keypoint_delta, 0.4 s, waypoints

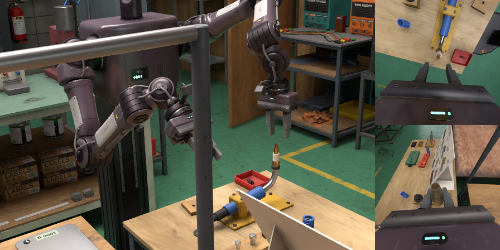R 40 482 1112, 55 59 -59, -73 0 -68, 25. L 245 532 1388, 5 100 -4, -70 6 72, 43. Base. Camera 756, -1 34 94, 100 4 0

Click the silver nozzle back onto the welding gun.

R545507554494505504534505534 L515504554520508462558471466 B499500500
